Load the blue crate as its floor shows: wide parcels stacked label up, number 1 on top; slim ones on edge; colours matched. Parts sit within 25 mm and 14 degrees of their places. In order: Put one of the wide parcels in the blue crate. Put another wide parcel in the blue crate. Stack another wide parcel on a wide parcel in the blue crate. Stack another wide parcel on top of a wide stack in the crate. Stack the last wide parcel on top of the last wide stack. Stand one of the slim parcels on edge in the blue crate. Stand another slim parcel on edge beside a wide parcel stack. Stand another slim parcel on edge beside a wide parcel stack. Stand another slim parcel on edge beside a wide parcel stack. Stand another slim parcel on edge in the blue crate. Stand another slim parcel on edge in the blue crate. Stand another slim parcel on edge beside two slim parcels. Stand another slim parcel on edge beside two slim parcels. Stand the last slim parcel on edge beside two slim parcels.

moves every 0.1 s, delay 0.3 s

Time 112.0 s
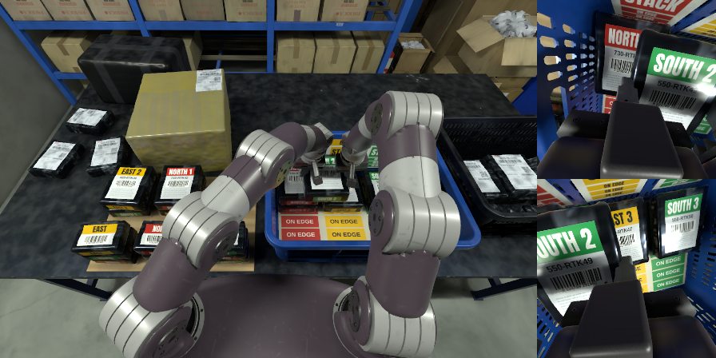C555 R571679381519596521598481499000e557569327 L531681381493598520600507500000e500588322 E500555

B501441501
B501442500
B500446500
B500455500
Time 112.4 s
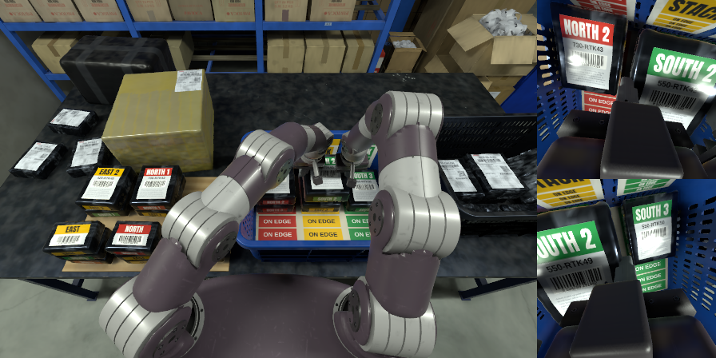C555 R570680381518596521598482499000e554569327 L530681381493598520600508500000e497588322 E500555

B500465500
B500478500
B500491500
hold
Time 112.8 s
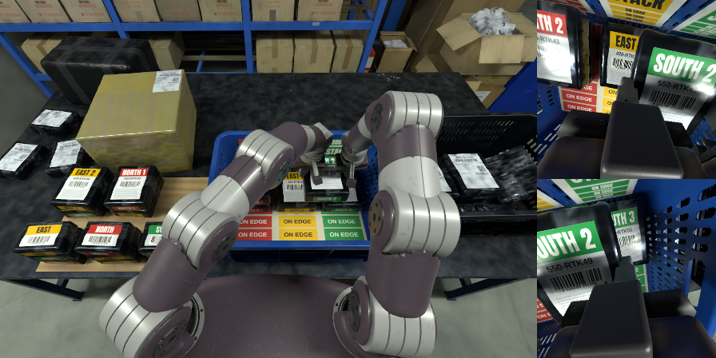C555 R569680381518596521598482499000e552569327 L529681381492598520600508500000e495588322 E500555

L503496500501501497500
hold
hold
hold
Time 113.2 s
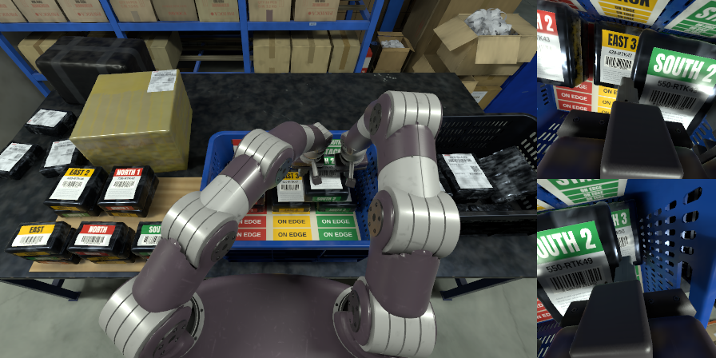C555 R570680381518596520598481499000e554569327 L530681381493598520600507500000e498588322 E500555

hold
hold
hold
hold
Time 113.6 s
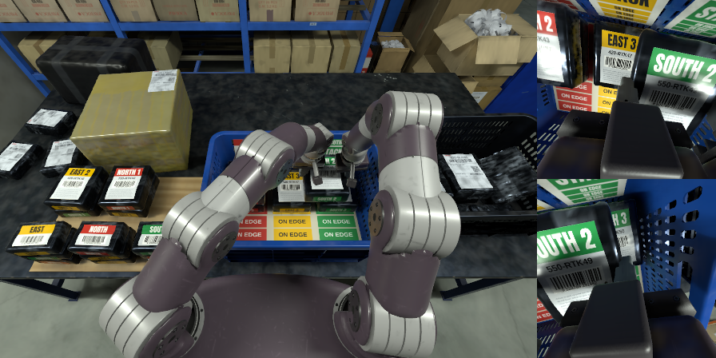C555 R570680381518596520598482499000e554569327 L530681381493598521600508499000e497588322 E500555

hold
hold
R496513503 L508510504
R497527508 L509524509501500497500
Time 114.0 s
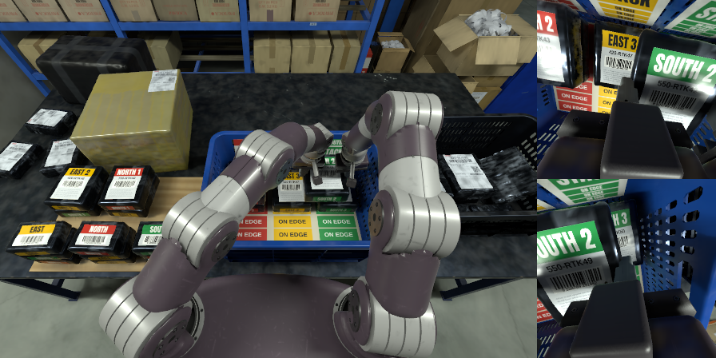C555 R570680381518596520598482499000e554569327 L530681381493598521600508499000e498588322 E500555

R497533512 L508531513
R497531512 L508527514
R496524508 L507521510
R495517504 L505514506
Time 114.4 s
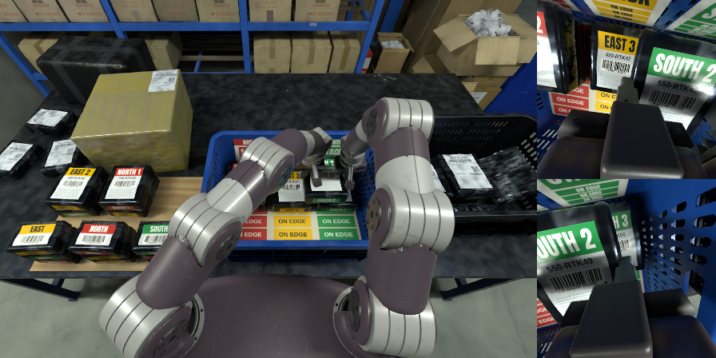C555 R571689385518596520598482499000e555578332 L531690385493598520600507500000e498598325 E500555

R495509501 L503506503
R497503499 L501501501
R499498499 L500498500501500497500
R500495499 L499498499500500496500
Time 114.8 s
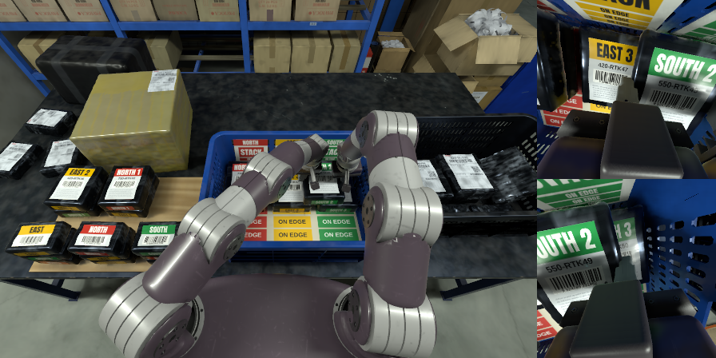C555 R571698387518596520598482499000e556586334 L531699387493598521600507500000e498609326 E500555

R499487498 L498498499500501492500
R498480498 L497499498500502489500
R498479499 L500499497501502489500
R499483499 L504499497501501490500
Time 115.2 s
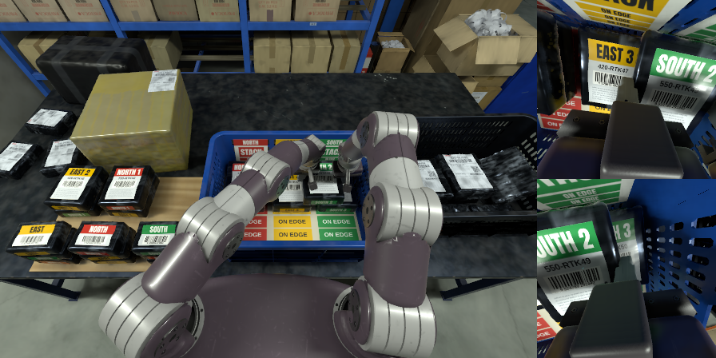C555 R572696387517596520598483500000e556585334 L531699388499598521600501499000e496606327 E500555

R500488499 L511499499500501491500
R500492499 L516499500500502492500
R500493499 L519499500500502492500
R499492499 L519499499500502492500
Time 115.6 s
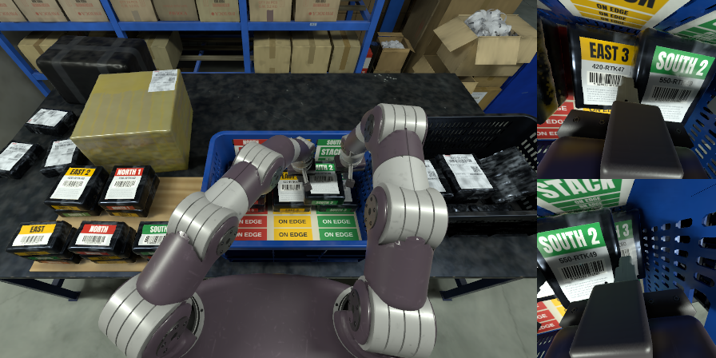C555 R572689388517596521598483500000e556579333 L533699387513597521599487497000e494602328 E500555

R499492499 L519499499500502492500
R499492499 L519499499500501492500
R499493499 L517499499500501493500
R499494498 L515498499500501493500
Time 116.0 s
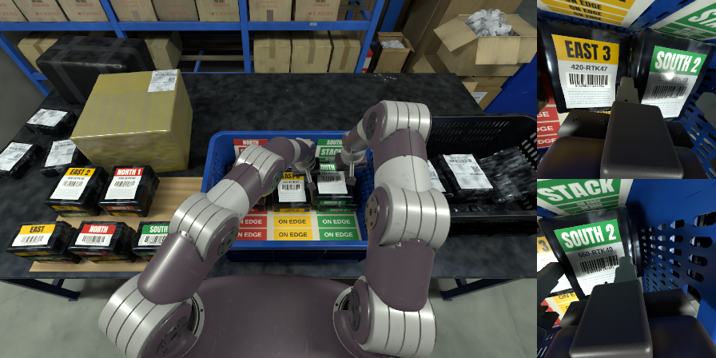C555 R572686388517596521598483500000e556577332 L541699388525595521597476494000e495604328 E500555

R499496498 L509498499
hold
R499498499
hold
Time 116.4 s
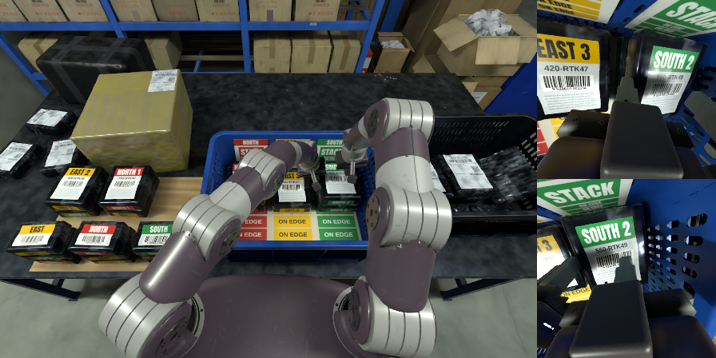C555 R572684387517596521599483500000e556576331 L547699388533592520595468494000e495607328 E500555

hold
hold
R498499499 L498499498
R497499498 L497499498
L497499498
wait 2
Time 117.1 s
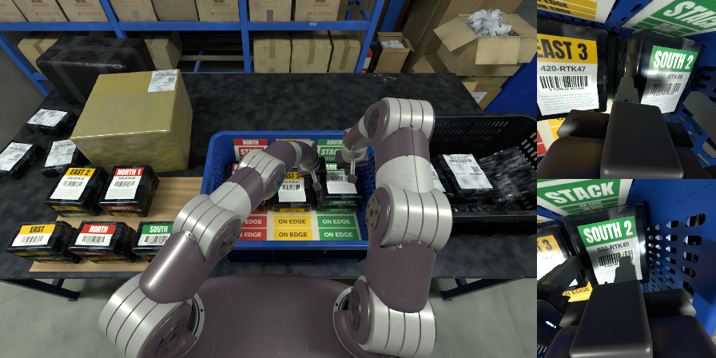C555 R572684388517596521598483500000e556575331 L547699387533592520594468494000e495607328 E500555

hold
R498498499 L496484499
R494497499501500500500 L490470498
R481493498501500501500 L476465498501501500500
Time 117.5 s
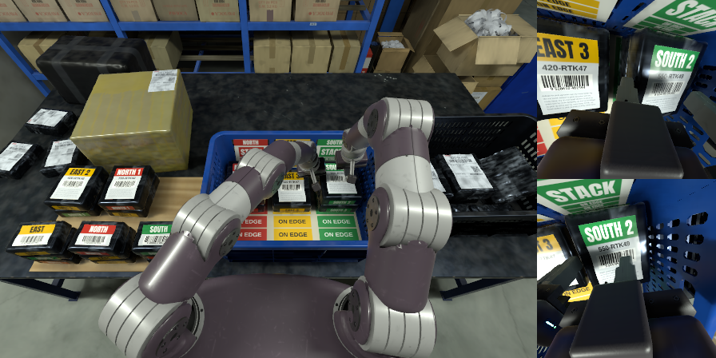C555 R571684387517596521598483500000e556575331 L547699387533592520594468494000e495606328 E500555

R467488497501500502500 L461468497501501501500
R458485497502500503500 L450473496501500502500
R454484497502499504500 L445478496502500502500
R453484497502499504500 L444482497
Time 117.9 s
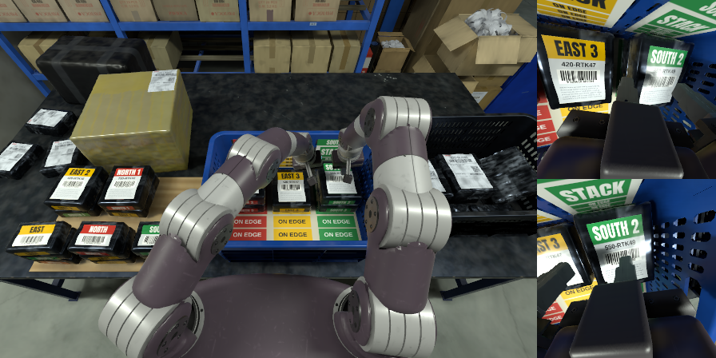C555 R564682387515596522599484500000e551573330 L538686387533592521594468492000e489591327 E500555

R453484497502500503500 L445483497501500502500
R453485497501500503500 L445482497501500502500
R452484497501500504500 L444482496502500502500
R452483497502500504500 L444482496502500503500
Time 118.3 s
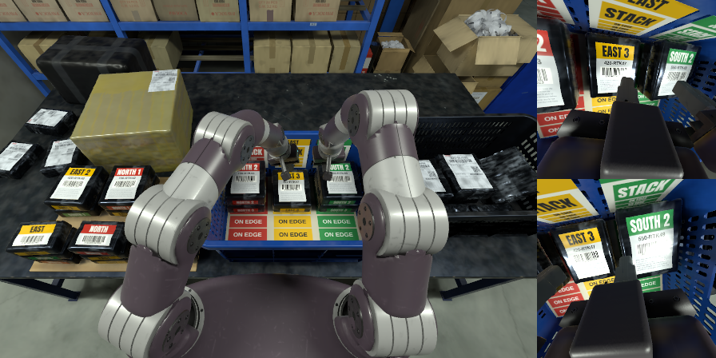C555 R545675386511596525599489500000e542567326 L516678387531592523595470492000e477577325 E500555

R453484497502500504500 L444483496
R453484497502500504500 L444483496501500502500
R453484498502499504500 L445483497501500502500
R453484497502499504500 L445482497501500503500
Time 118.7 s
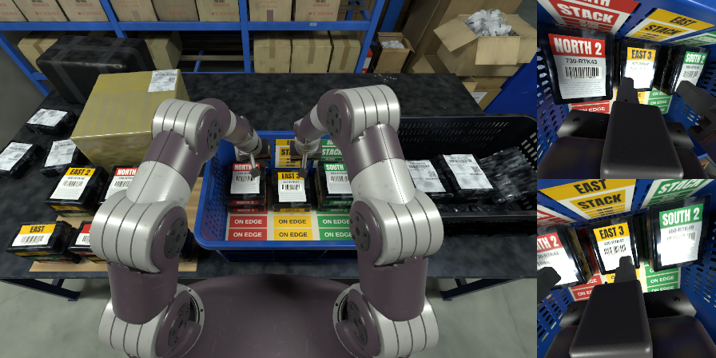C555 R525669385506596527600494500000e533564322 L493671386529592526596472491000e465568322 E500555

R453484497502500504500 L445482496502500503500
R453485497502500504500 L444484496
R453488497502500504500 L444486496501500502500
R453491498502499504500 L444489497502500502500
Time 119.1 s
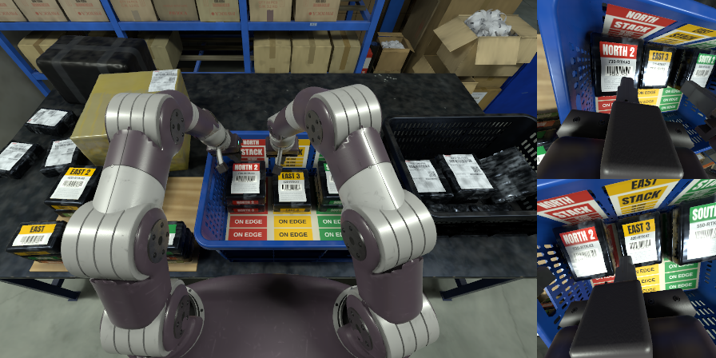C555 R505662384501595530600499500000e524562318 L469663385527592528596475490000e453562317 E500555

R452493498502499504500 L443492498502500503500
R452495497502500504500 L443495498
R452497497502500504500 L443497497501500502500
R452498497502499504500 L443498497502499503500
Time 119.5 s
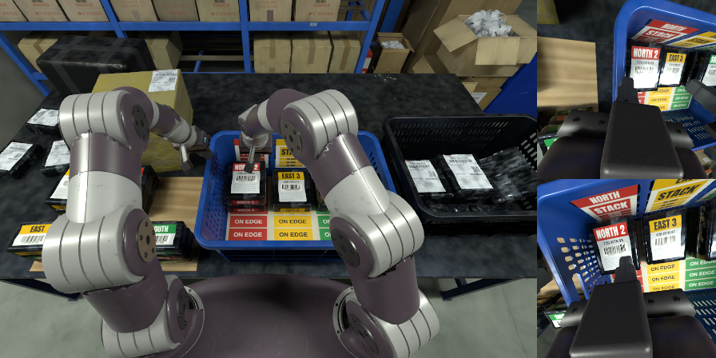C555 R484658384496595532600504501000e515564316 L446659385525592531597477489000e442560314 E500555

R452498497502499504500 L444499496502499503500
R452498497502500504500 L444498496502500502500
R452499497502500504500 L443499497502500502500
R453504497502499504500 L444504497502500503500
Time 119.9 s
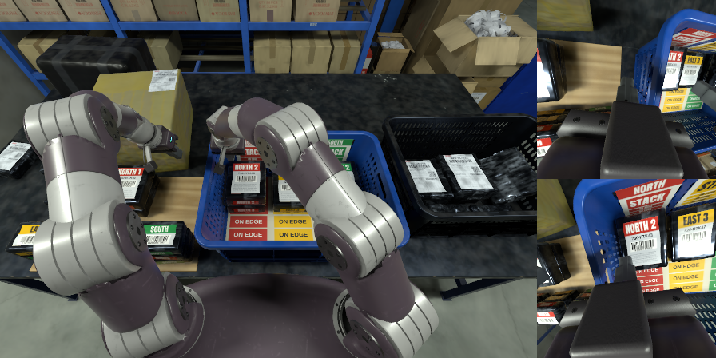C555 R463657383491593535600509501000e506569315 L422658384523592533597480489000e430563313 E500555

R457511498502499504500 L449510497502500503500
R467515498502500504500 L462514498
R479515499502500503500 L475515499
R492510499 L488510498
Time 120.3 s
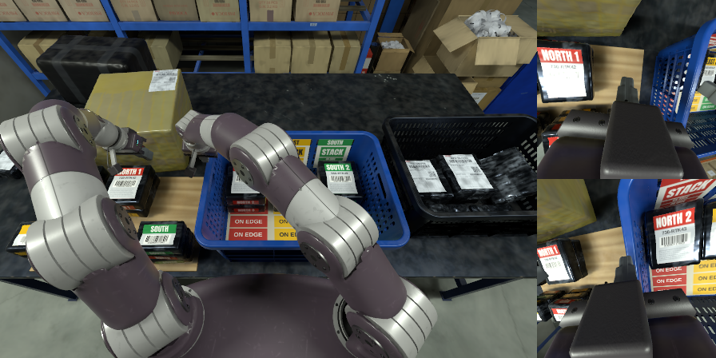C555 R443659382487592537599514502000e496580315 L398660383521591535598483488000e419569313 E500555

hold
hold
hold
hold
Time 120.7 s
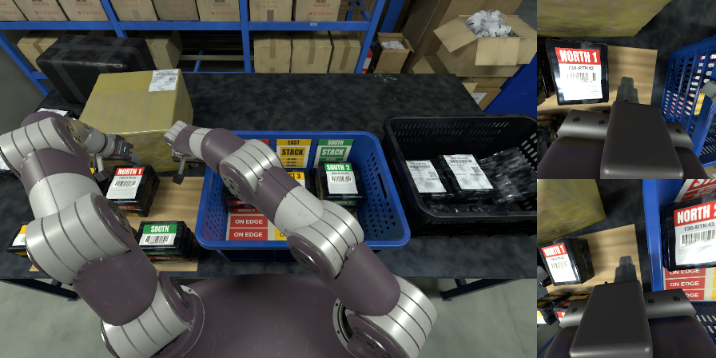C555 R437664381485591538599516502000e493586314 L391665383520591535598483488000e415574314 E500555

hold
L502499500
R503499500 L503499500
hold
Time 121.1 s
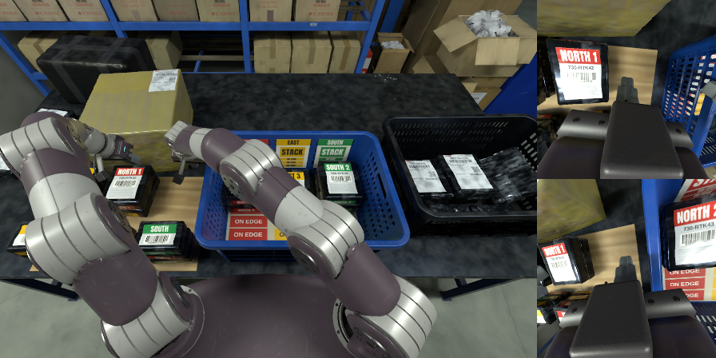C555 R437664381484591538599516502000e493586314 L391665383520591536598483488000e414574314 E500555

L502498499
hold
hold
B500502500
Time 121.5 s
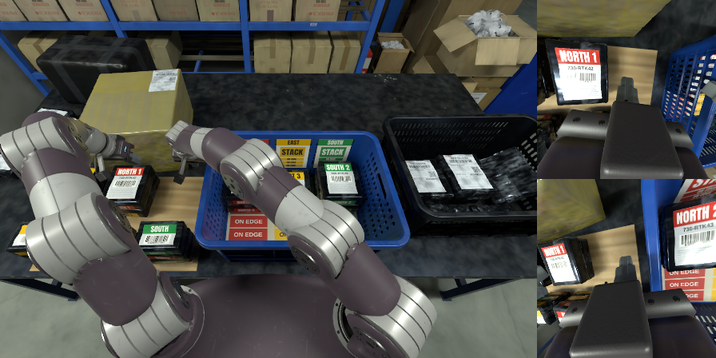C555 R437664382484591538599516502000e493586315 L392665383520591536598484488000e415574314 E500555

B500507500
B500515500
B500524500
B500532500
B500539500
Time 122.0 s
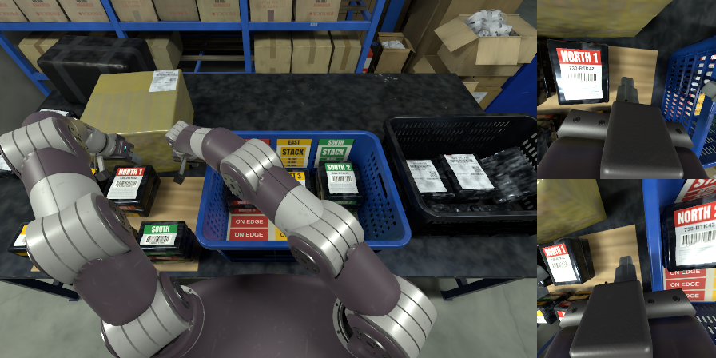C555 R437664382484591538599516502000e492586315 L391664383519591536598484488000e413574314 E500555

B500546500
L501499499 B500552500
B501556499
B501559499
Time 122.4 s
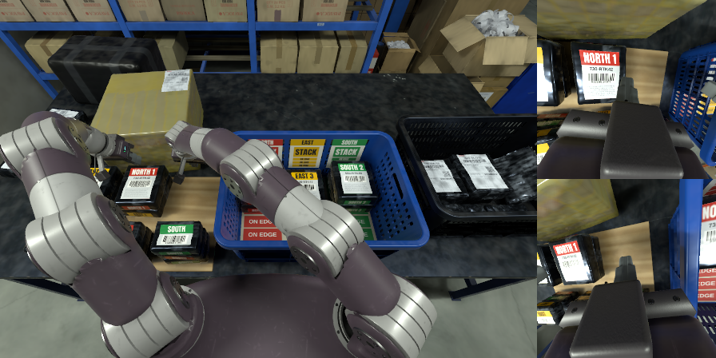C555 R437664382484591538599516502000e493586315 L391665383520591536598484488000e414574314 E500555

R501499499 B500561500
B500563500
B500563500
B500561500
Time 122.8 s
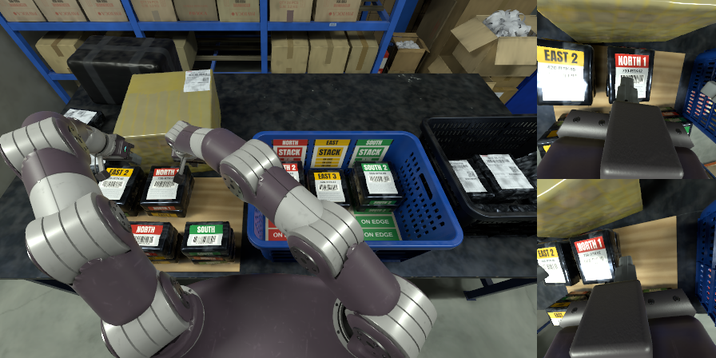C555 R437664382484591538599516502000e493586314 L392665383520591536598483488000e414574314 E500555

B500559500
B500555500
B500550500
B500544500
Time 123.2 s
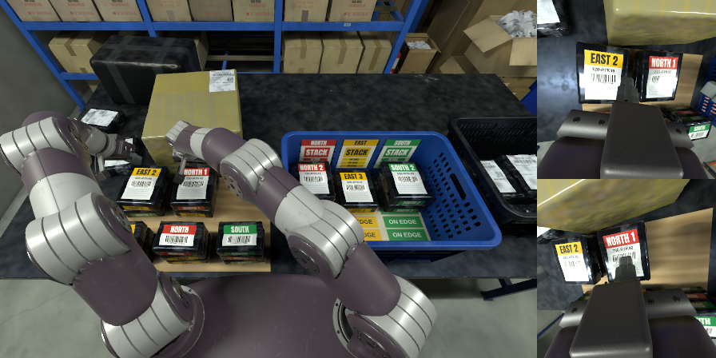C555 R438664382484591538599516502000e494586315 L392665383520591536598483488000e415574315 E500555

B501537500
B500529500
B500522500
B500513500
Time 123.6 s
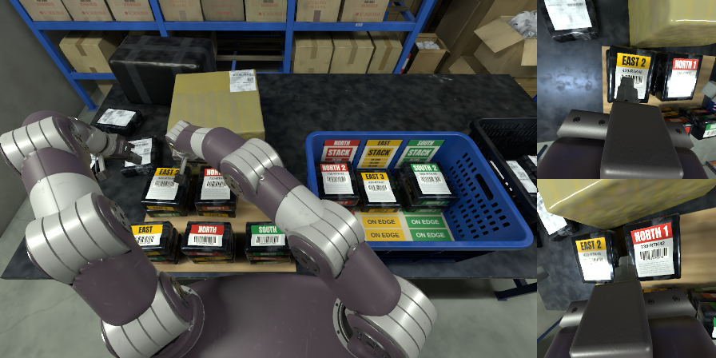C555 R438664382485591538599516502000e495586315 L393665383520591536598483488000e416573315 E500555

B500505500
hold
hold
hold
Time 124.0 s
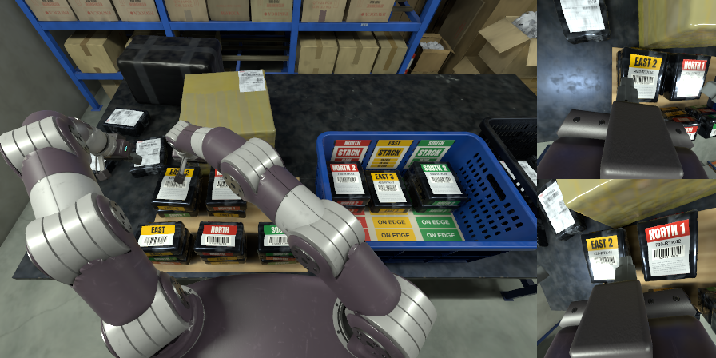C555 R438664382485591538599516502000e495586315 L393665383520591536598483488000e416573314 E500555

hold
hold
hold
hold
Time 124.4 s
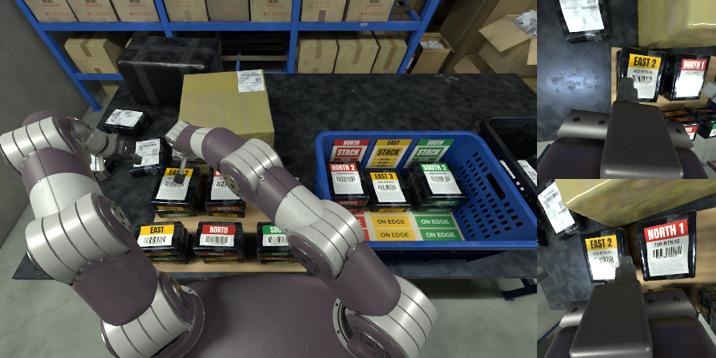C555 R437664382484591538599516502000e493586315 L392665383520591536598484488000e414574314 E500555

R502501498 L502501499
R500513497 L500512498
R497528496 L498526498
R495540494 L496539498
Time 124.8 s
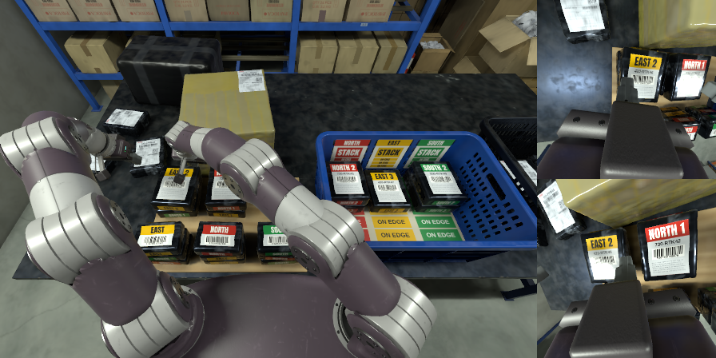C555 R437664382484591538599516502000e493586315 L392665383520591536598484488000e415574315 E500555

R495545493 L496544498
R497538494 L497536498501499501500
R499526496 L499525498
R500512497500501501500 L501512498
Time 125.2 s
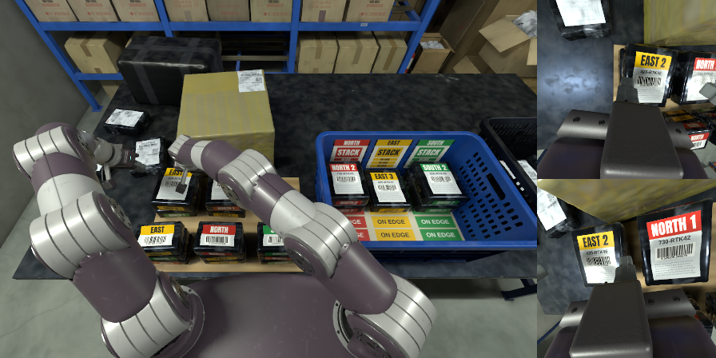C555 R435680380485591538599516502000e491597315 L391680383520591535598483488000e412584317 E500555

R501503498
R501499498500500500500
hold
R501501499 L501501499
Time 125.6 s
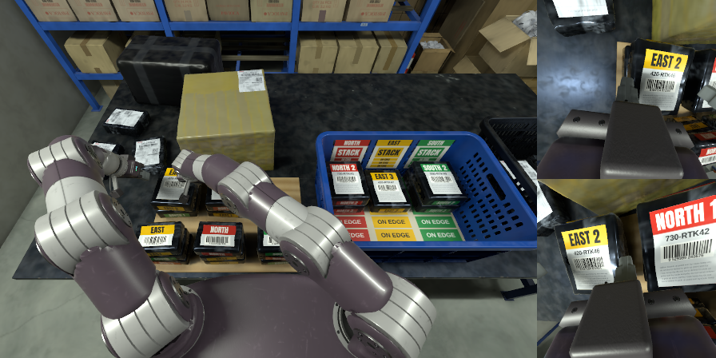C555 R435687379485591538599516501000e490603315 L390687383519591536598484489000e411589318 E500555

R500510500 L501511499
R499520500 L502522500500501500500
R498525499 L503524500
R497521499 L504520500
